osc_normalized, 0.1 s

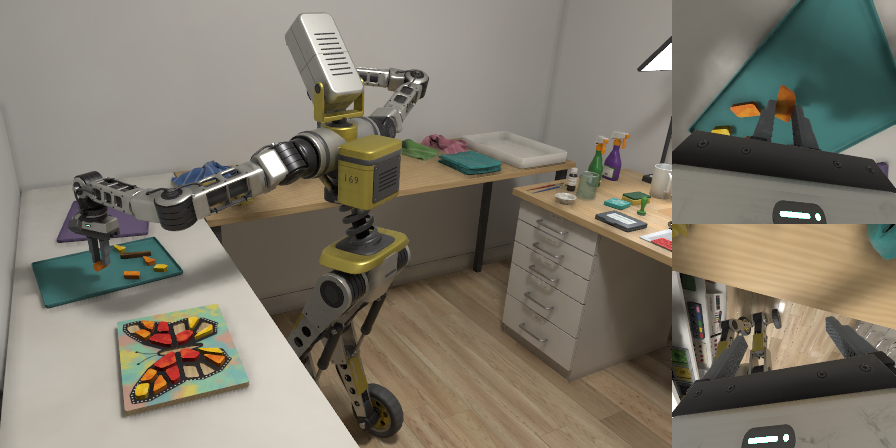R 321 -338 257, 0 0 -100, 0 -100 0, 110. L 422 544 66, 1 1 -100, 97 24 1, 24. Base. Camera -871 1253 750, 54 -74 -39, -80 -60 1

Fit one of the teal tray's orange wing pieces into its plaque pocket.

[0.000, 0.000, 0.000, 0.000, 0.000, 0.000, -1.00, -0.164, 0.041, 0.008, -0.001, 0.002, -0.191, 0.66, 0.000, 0.000, 0.000]
